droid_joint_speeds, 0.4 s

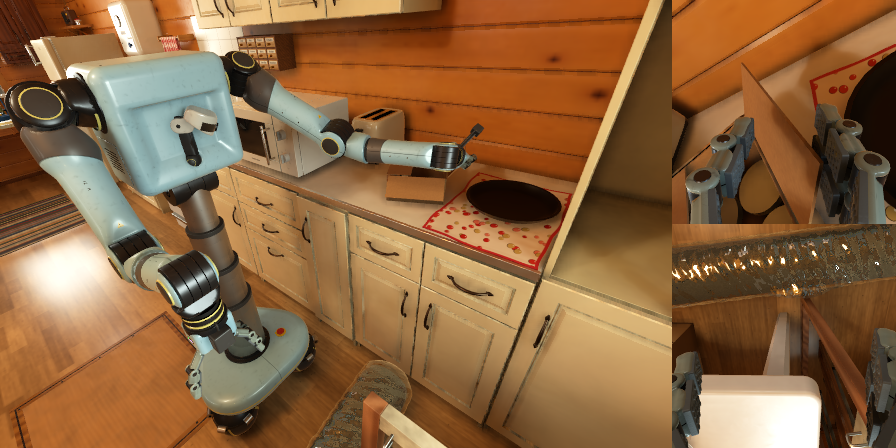R joints 29 0 86 0 -115 0, 516 -241 39, 0 0 -100, 0 100 0, 104. L joints 52 19 39 -60 -83 -127, 575 654 173, -12 95 -31, 84 -7 -53, 44. Torso joints 500. Camera 922 -343 576, -57 61 -55, 75 65 -7

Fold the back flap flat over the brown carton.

[0.00, 0.00, 0.00, 0.00, 0.00, 0.00, 0.00, -0.15, 0.11, 0.61, 0.53, -0.55, 0.79, 0.58, 0.000]
